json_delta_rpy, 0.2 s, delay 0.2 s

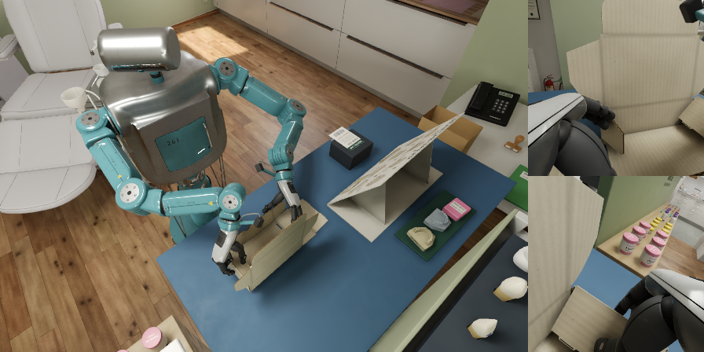R 650 -98 52, 29 14 -95, 16 -98 -10, 15, tips 16 25 124, 15 66 125, 7 44 67. L 613 89 55, 22 -65 -73, -97 -18 -14, 96, tips 11 26 116, 23 -111 122, 4 -107 125. Base. Camera 1011 -197 898, -54 33 -77, 58 81 -6

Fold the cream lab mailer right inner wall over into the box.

{"right": {"position": {"x": -0.6, "y": -2.2, "z": 5.4}, "rotation": {"roll": 1.6, "pitch": 0.0, "yaw": 0.5}, "middle": {"middle_x": 0.0, "middle_y": -0.8, "middle_z": 1.2}}, "left": {"position": {"x": 0.9, "y": 0.4, "z": 2.7}, "rotation": {"roll": -0.1, "pitch": -0.7, "yaw": 0.1}}}
